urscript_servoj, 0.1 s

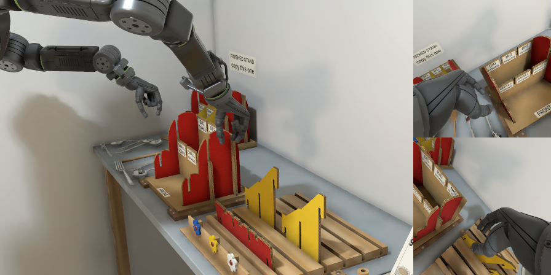R joints 82 54 -118 89 54 -31 59, 554 -290 196, -10 6 -99, 99 6 -10, 28, tips 13 19 104, 20 59 105, 5 60 105, -8 34 55, -18 33 50. L joints 37 34 -58 92 36 -49 46, 549 84 188, -5 -29 -95, -98 18 0, 14, tips 12 -20 104, 13 -58 106, 5 -36 62, -8 -33 55, -18 -33 50. Torso joints 932. Base. Camera -193 -1320 612, 53 79 -31, 82 -57 -6
servoj([1.4284, 0.9425, -2.0570, 1.5597, 0.9495, -0.5361, 1.0276]) # right
rq_move(167) # right
set_thumb([0.013, 0.019, 0.104]) # right
set_index([0.020, 0.059, 0.105]) # right
set_middle([0.005, 0.060, 0.105]) # right
set_ring([-0.008, 0.034, 0.055]) # right
set_little([-0.018, 0.033, 0.050]) # right
servoj([0.6439, 0.5863, -1.0089, 1.5976, 0.6223, -0.8505, 0.8107]) # left
rq_move(210) # left
set_thumb([0.012, -0.020, 0.104]) # left
set_index([0.013, -0.058, 0.106]) # left
set_middle([0.005, -0.036, 0.062]) # left
set_ring([-0.008, -0.033, 0.055]) # left
set_little([-0.018, -0.033, 0.050]) # left
set_torso([0.932])
set_base([0.000, 0.000, 0.0000])

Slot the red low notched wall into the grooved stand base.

servoj([1.3481, 1.0249, -2.0725, 1.4993, 0.9078, -0.3950, 0.9777]) # right
set_ring([-0.009, 0.034, 0.055]) # right
set_little([-0.018, 0.033, 0.049]) # right
servoj([0.6578, 0.5924, -1.0300, 1.5953, 0.6259, -0.8418, 0.8244]) # left
set_index([0.012, -0.058, 0.106]) # left
set_ring([-0.008, -0.033, 0.054]) # left
set_little([-0.017, -0.033, 0.050]) # left
